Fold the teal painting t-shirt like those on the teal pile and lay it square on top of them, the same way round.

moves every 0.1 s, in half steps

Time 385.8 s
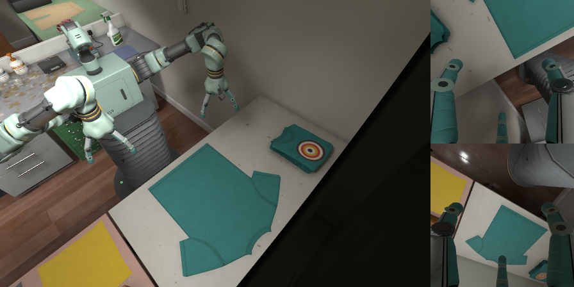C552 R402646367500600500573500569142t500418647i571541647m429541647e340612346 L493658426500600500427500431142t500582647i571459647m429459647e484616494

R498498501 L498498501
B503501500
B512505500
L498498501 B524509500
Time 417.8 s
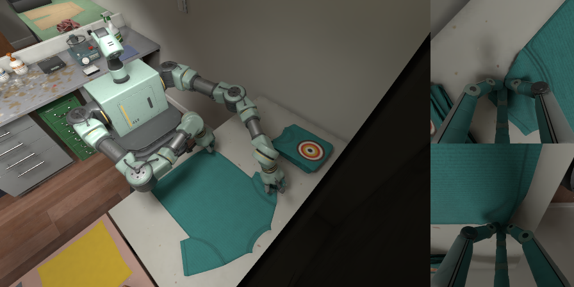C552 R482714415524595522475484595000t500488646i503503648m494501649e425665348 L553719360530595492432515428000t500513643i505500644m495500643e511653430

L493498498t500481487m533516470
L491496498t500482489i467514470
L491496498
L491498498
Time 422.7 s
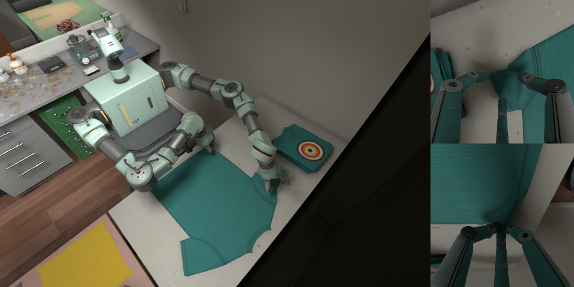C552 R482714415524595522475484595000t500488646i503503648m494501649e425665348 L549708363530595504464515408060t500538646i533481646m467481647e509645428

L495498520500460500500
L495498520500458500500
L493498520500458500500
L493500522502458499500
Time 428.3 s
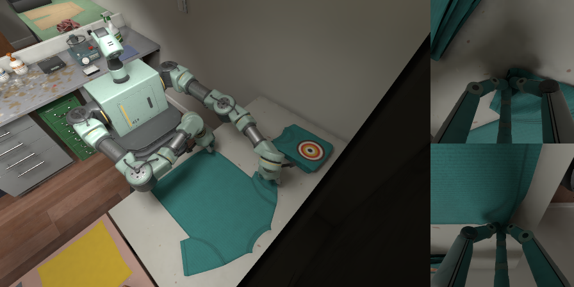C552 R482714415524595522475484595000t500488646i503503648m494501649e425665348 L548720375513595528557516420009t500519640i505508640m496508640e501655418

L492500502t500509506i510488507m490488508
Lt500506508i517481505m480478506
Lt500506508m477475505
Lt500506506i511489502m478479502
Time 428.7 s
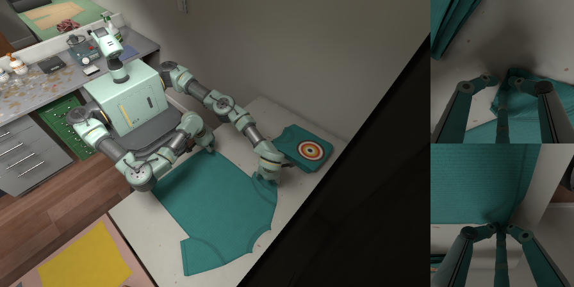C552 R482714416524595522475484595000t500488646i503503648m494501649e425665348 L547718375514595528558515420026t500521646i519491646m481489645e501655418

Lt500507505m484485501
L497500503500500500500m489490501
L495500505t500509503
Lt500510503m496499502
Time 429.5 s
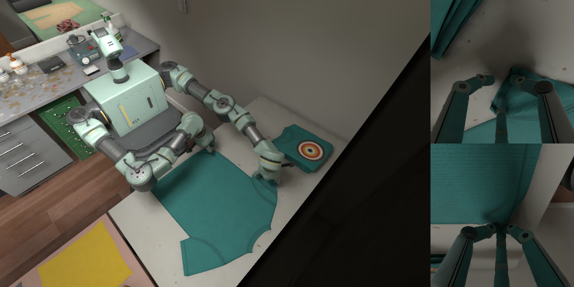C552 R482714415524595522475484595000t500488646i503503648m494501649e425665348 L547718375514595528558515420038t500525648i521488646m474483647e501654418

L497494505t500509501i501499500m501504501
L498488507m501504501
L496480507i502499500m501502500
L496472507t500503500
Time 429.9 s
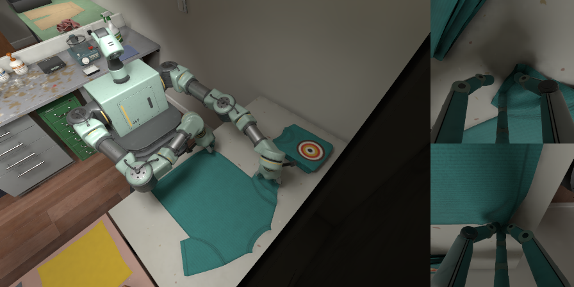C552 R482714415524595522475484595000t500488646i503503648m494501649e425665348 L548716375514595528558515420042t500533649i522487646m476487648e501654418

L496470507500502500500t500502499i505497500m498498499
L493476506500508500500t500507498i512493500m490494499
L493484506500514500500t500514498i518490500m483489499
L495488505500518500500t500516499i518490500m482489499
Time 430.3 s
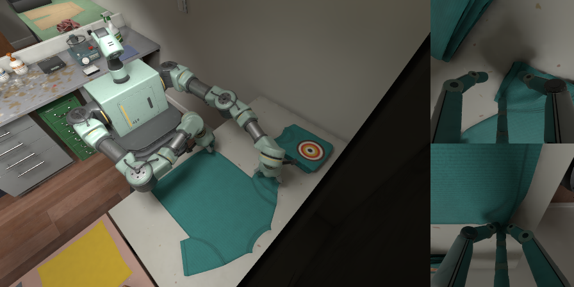C552 R482714415524595522475484595000t500488646i503503648m494501649e425665348 L548713375515595527553515417066t500543647i535480647m465480647e503650420

L495490505500522500500
L495490503500524500500
L494490502500526500500m498499500
L496490501500530500500i501499500
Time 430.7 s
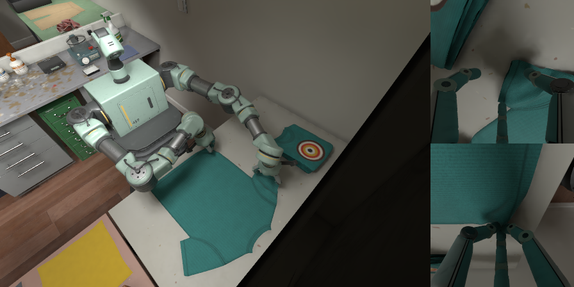C552 R482714415524595522475484595000t500488646i503503648m494501649e425665348 L548712375518595525541516410085t500551647i544475647m456475646e506648424

L496490499500532500500
L498490499500534500500
L496490499500534500500
L498490499501536502500
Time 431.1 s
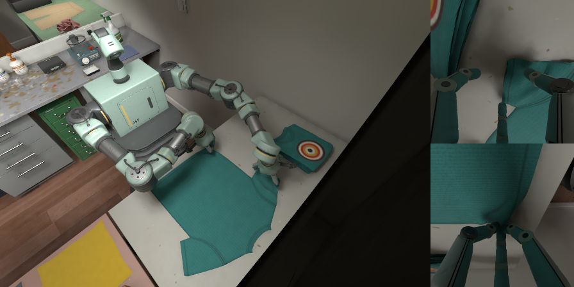C552 R482714415524595522475484595000t500488646i503503648m494501649e425665348 L548710375523595521522516404086t500551647i544475647m456475646e509646428

L497490497501536502500
L497490497499538502500
L497490495498540501500
L497490495498542501500
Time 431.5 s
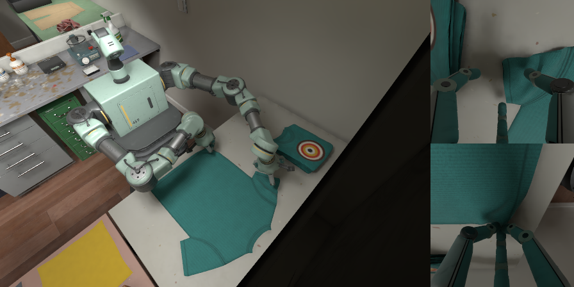C552 R482714415524595522475484595000t500488646i503503648m494501649e425665348 L548709373526595515499515401086t500551647i544475647m456475646e511644431

L498490492500542500500
L498490492500542500500
L497490490500544500500
L498492492501544502500
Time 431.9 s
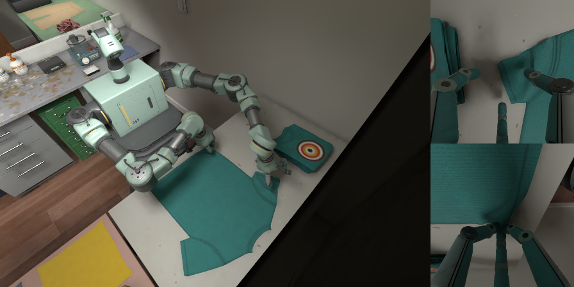C552 R482714415524595522475484595000t500488646i503503648m494501649e425665348 L549708372529595508474515405086t500551647i544475647m456475646e513642435

L499492490501544502500
L499494490501544502500
L499494488500542500500
L499494488500542500500
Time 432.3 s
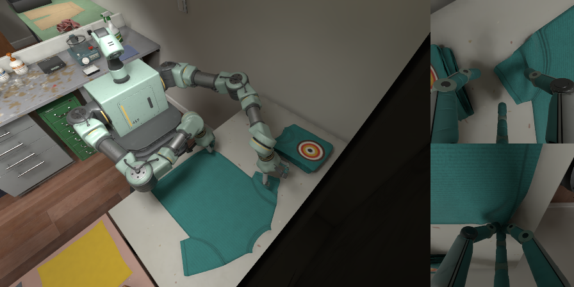C552 R482714415524595522475484595000t500488646i503503648m494501649e425665348 L549708369529596501451516414086t500551647i544475647m456475646e514642437

L498494486500542500500
L498494486500542500500
L500494485498542501500
L500496485498540501500
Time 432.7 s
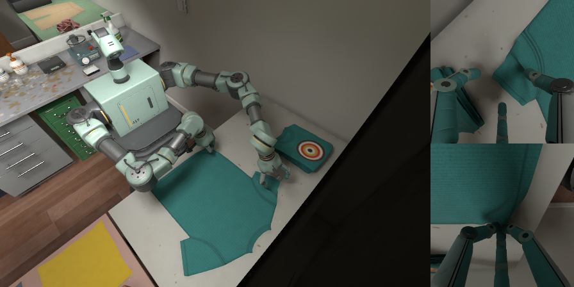C552 R482714415524595522475484595000t500488646i503503648m494501649e425665348 L549707367528596493431515429086t500551647i544475647m456475646e515642438

L500496485501538502500
L498498486500538500500
L498498486500536500500
L498498486500534500500
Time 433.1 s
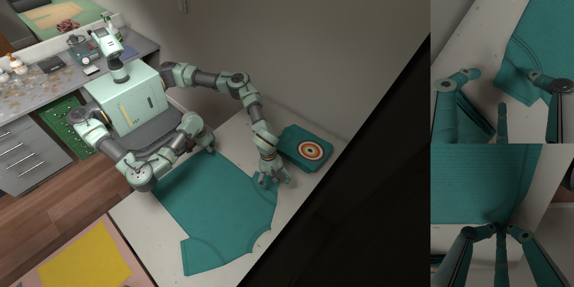C552 R482714415524595522475484595000t500488646i503503648m494501649e425665348 L550707364525596487417515446086t500551647i544475647m456475646e516643439

L498498486500532500500
L498496486500530500500
L498498486500530500500
L499496488500526500500
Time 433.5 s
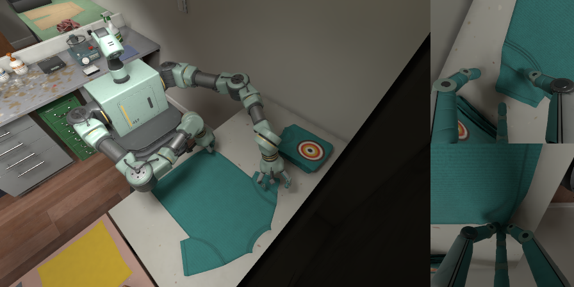C552 R482714415524595522475484595000t500488646i503503648m494501649e425665348 L550708361522596483409515462086t500551647i544475647m456475646e515644438

L499498488501524502500
L499498490500522500500
L497498490500520500500
L497498495
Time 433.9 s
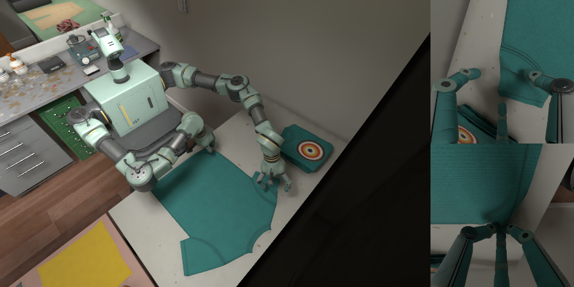C552 R482714415524595522475484595000t500488646i503503648m494501649e425665348 L550708359519596481404514474086t500551647i544475647m456475646e515645437

hold
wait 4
L498496499
hold
hold
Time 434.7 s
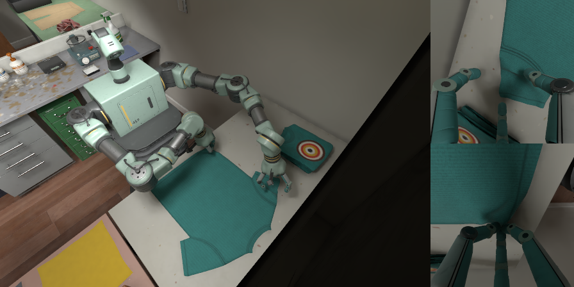C552 R482714415524595522475484595000t500488646i503503648m494501649e425665348 L550708359519596481404514475086t500551647i544475647m456475646e514645436

hold
L496498501
L496500501
L498502501
L498506501
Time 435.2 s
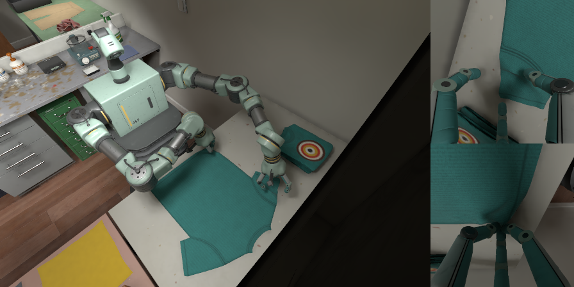C552 R482714415524595522475484595000t500488646i503503648m494501649e425665348 L550708358519596481404514475086t500551647i544475647m456475646e514645436

L498510501
L498514501498502501500
L498516501
L498520501
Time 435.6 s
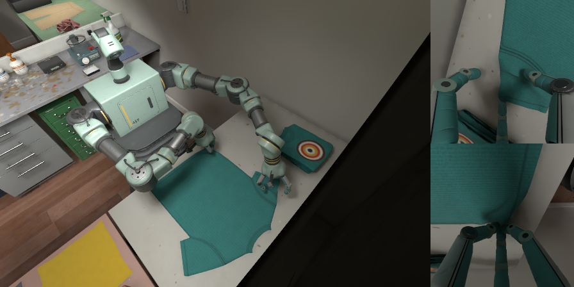C552 R482714415524595522475484595000t500488646i503503648m494501649e425665348 L551711358519596480404514476086t500551647i544475647m456475646e514647436

L498522501t500499500i499501500m502501500
L498522501m501500500
L498520501
L498518501
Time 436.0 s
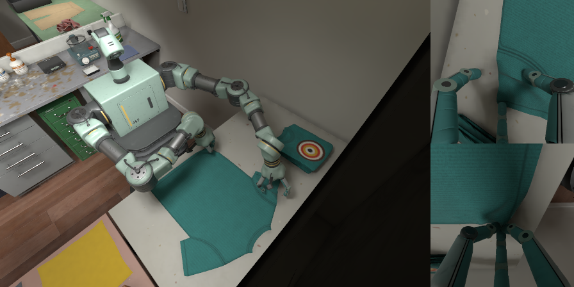C552 R482714415524595522475484595000t500488646i503503648m494501649e425665348 L551715358519596480404514476084t500550647i543475647m457475646e514649436

L498516501
L498510501
L496506501m500501500
Lt500494499i492504499m508505499
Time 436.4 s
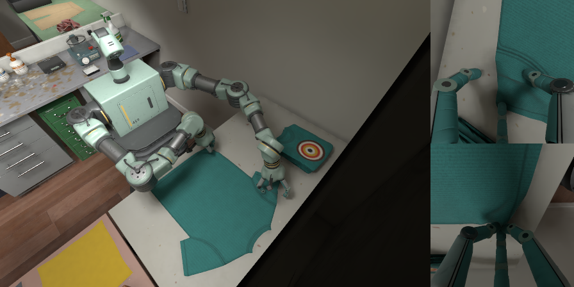C552 R482714416524595522475484595000t500488646i503503648m494501649e425665348 L551717358519596480404514476083t500550647i543475647m457475646e514651435

L494502502t500486498i483510497m517510497
L492502500t500476495i472516492m528517492
L492500500t500475494i471516490m528517490
L492498500t500484497i484509495m516510496
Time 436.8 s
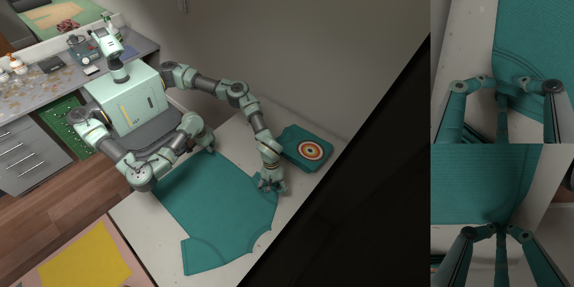C552 R482714415524595522475484595000t500488646i503503648m494501649e425665348 L550718358519596480404513476023t500525641i514491639m485492639e514651435

L492496500t500494500i495503500m505503500
L492496500t500504503i506497505m494496505
L492498500t500508504i512493506m488493506
L492498500t500516504i520488506m480488506
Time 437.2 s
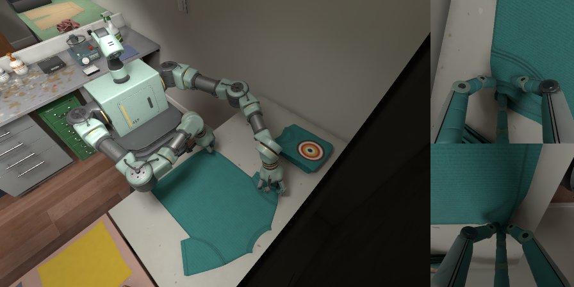C552 R482714415524595522475484595000t500488646i503503648m494501649e425665348 L550718357519596480404514476033t500527645i520489644m480489644e514651436

L492498500t500508503i512493504m489493504
L490498501t500510502i510494502m490494502
Lt500505501i503499500
L490502501t500506501i502499500
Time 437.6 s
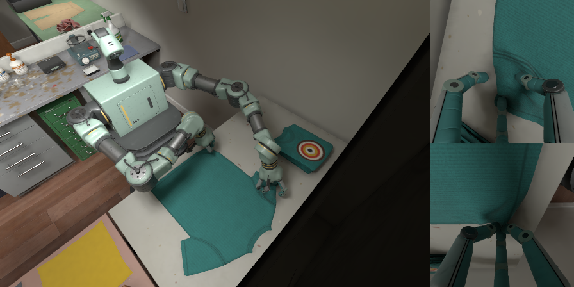C552 R482714416524595522475484595000t500488646i503503648m494501649e425665348 L549718357519596479404514476055t500535646i531482646m470482646e514651436

L490502501t500502501i499501500m499500501
L490502501t500494499i492505498m507505498
L490504501t500486496i482510494m517511494
L490504501t500476491i472516486m529518486
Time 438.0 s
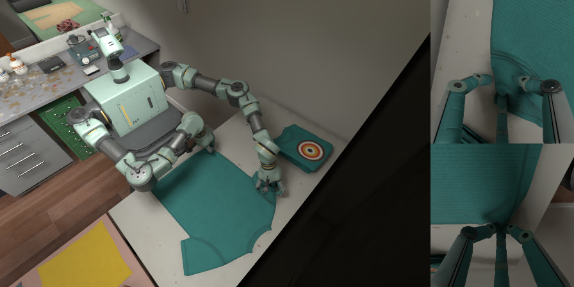C552 R482714415524595522475484595000t500488646i503503648m494501649e425665348 L548718357519596480404514476033t500526644i520488643m479488643e515651436

L490500501t500475489i471517483m529517483
Lt500485495i483510492m517510492
L492496500t500496500i494502500m507503499
L492498500t500501503i499499503m502499503
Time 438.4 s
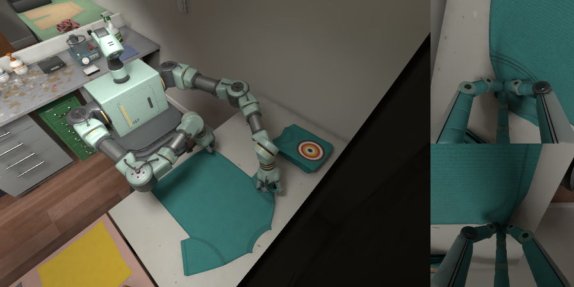C552 R482714415524595522475484595000t500488646i503503648m494501649e425665348 L547719357519596480404514476004t500512641i508497639m491497639e515651436

L490498501t500509504i508493506m492494506
L492498500t500513504i515490507m485490507
Lt500512504i516490507m484490506
Lt500508502i511494504m490494503
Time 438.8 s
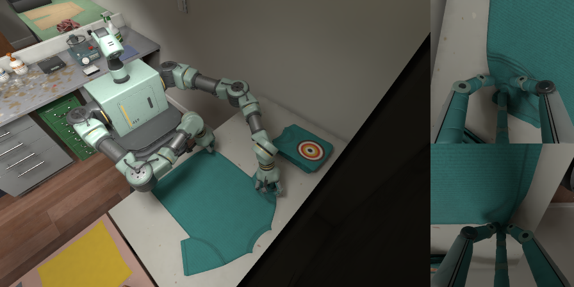C552 R482714415524595522475484595000t500488646i503503648m494501649e425665348 L546718357519596479404514476032t500523645i522488646m480488645e515651436

Lt500506501i504497501m493496502
Lt500507502i501499500m494497502
Lt500507502m494497502
hold
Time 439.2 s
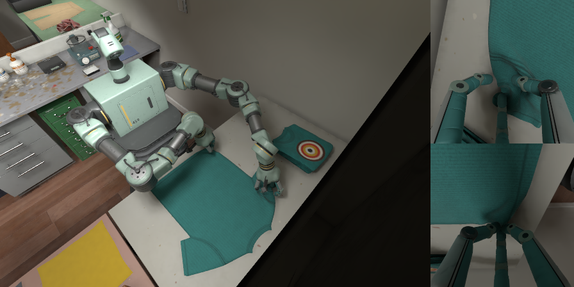C552 R482714415524595522475484595000t500488646i503503648m494501649e425665348 L546718357519596479404514476040t500528646i524486647m476486646e515651436

Lt500505501
Lm495498501
Lt500504501
hold
Lt500499500i496503498m503502499
Lt500491497i487508494m513508495
L494506502t500482493i477513488m523514489
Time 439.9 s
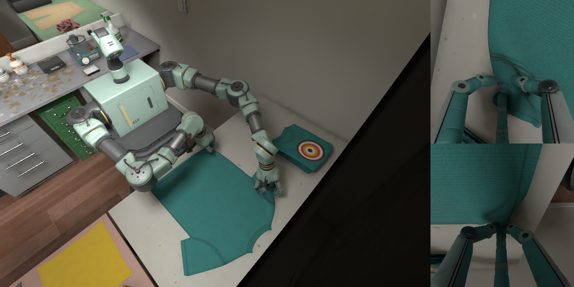C552 R482714415524595522475484595000t500488646i503503648m494501649e425665348 L546718357519596480404513476027t500524645i517491643m482490644e515651436

Lt500474487i470517479m531518479
L494502502t500478489i475514483m526515482
Lt500486494i482509489m519509488
L492496502t500489496i485507492m516508491
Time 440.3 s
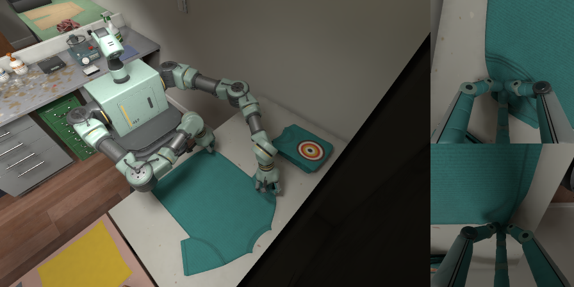C552 R482714415524595522475484595000t500488646i503503648m494501649e425665348 L546719357519596480404514476004t500513641i507497639m492497640e515651436

L492496502t500486493i481509488m519509487
L492498502t500487494i483508490m518509490
Lt500487494i484508491m517508491
L494498502t500490496i487506494m514506494
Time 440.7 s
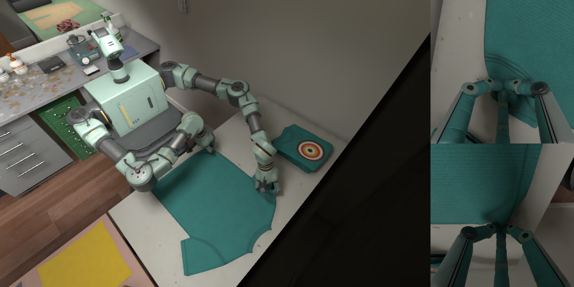C552 R482714415524595522475484595000t500488646i503503648m494501649e425665348 L545719357519596479404514476004t500513643i507497641m492497642e515651436

L494500502t500487494i484508491m516508491
L492502502t500488494i485507491m515507491
Lt500483490i479511485m522511484
L492502502t500483490
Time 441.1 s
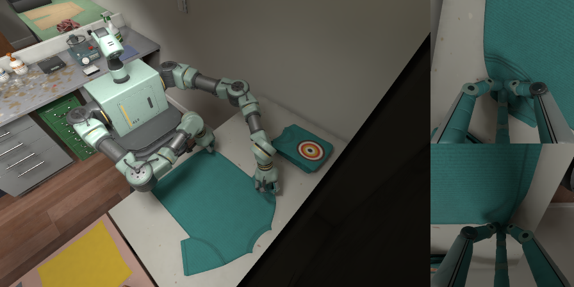C552 R482714415524595522475484595000t500488646i503503648m494501649e425665348 L545719357519596479404514476003t500512644i507497642m492496643e515651437

Lt500478486i473515478m527515477
L492502502t500477485i472515476m529515476
Lt500477484m529516475
L492504500t500477484i472516475
L492504500
L490504501
hold
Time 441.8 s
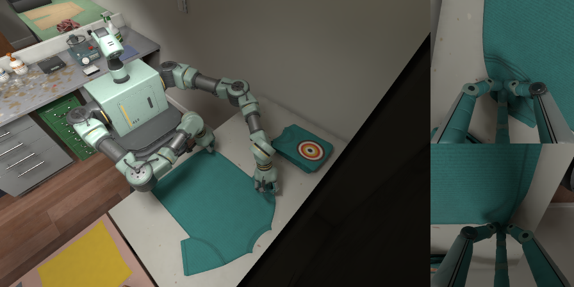C552 R482714416524595522475484595000t500488646i503503648m494501649e425665348 L544719357519596479404514476003t500511644i507497642m492496643e515651437

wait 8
L494502502
L494498502
L494496502
L496492501
L496488501
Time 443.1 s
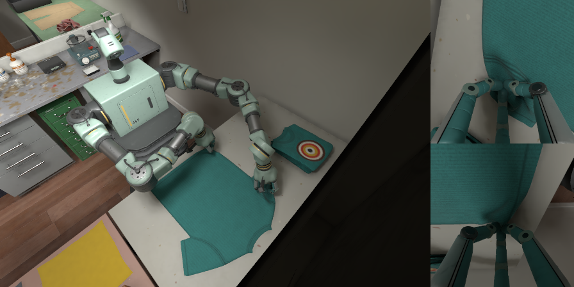C552 R482714415524595522475484595000t500488646i503503648m494501649e425665348 L544719357519596480404514476003t500511644i507497642m492496643e515650437

L496484499
L494482500
L496480499
L496480499
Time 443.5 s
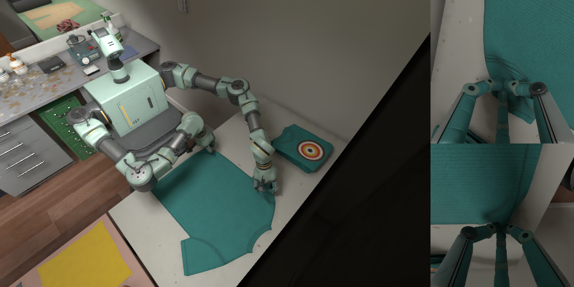C552 R482714415524595522475484595000t500488646i503503648m494501649e425665348 L543717357519596480404514476003t500511644i507497642m492496643e515649437

L496480501
L496482499
L496484501
L496486501
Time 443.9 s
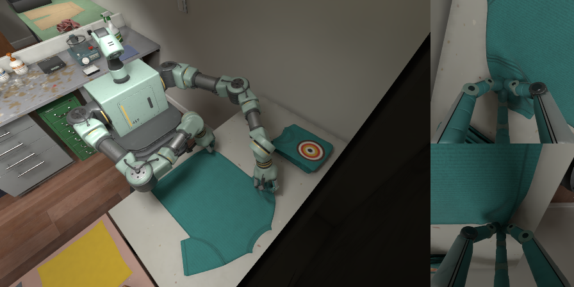C552 R482714415524595522475484595000t500488646i503503648m494501649e425665348 L543714357519596480404514476003t500511644i507497642m492496643e515648437

hold
L496492501
hold
hold
